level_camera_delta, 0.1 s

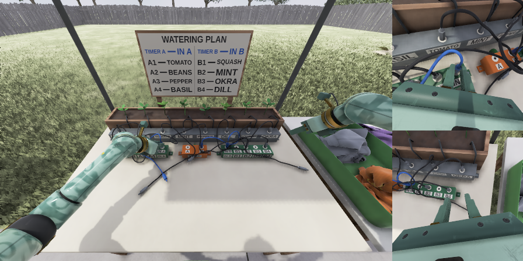R 425 376 402, -16 86 48, 94 -1 34, 34. L -182 500 436, 35 70 62, 87 1 -49, 14. Base. Head 0 43. Camera 573, 0 68 73, 100 0 0

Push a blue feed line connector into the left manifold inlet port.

R500500500 L500505500500500500486 B500500500
